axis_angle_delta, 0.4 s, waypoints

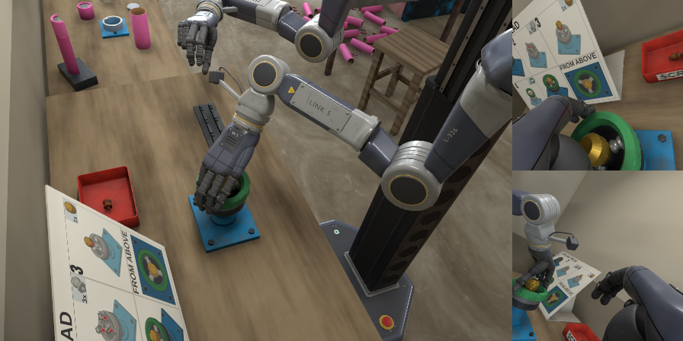R 397 -293 207, 30 69 -65, 42 52 74, 54, tips 15 12 125, 24 81 125, 6 82 125, -10 40 66, -22 39 59. L 432 -9 121, 0 -1 -100, -83 -55 0, 96, tips 15 19 119, 21 -111 122, 5 -113 122, -12 -113 118, -28 -110 98. Base. Camera 578 496 761, -26 -61 -75, -94 33 6

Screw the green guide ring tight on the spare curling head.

right position: 0.0 0.0 0.0; gripper: 5.5; thumb: 0.0 -0.1 0.0; index: 0.0 0.0 0.0; ring: 0.0 0.0 0.0; little: 0.0 0.0 0.0
left position: 0.2 0.1 0.0; rotation: 0.01 0.01 1.00 44.3; thumb: 0.0 0.0 0.0; index: 0.0 -0.4 -0.2; ring: 0.0 0.1 0.0
base: 0.0 0.0 0.0
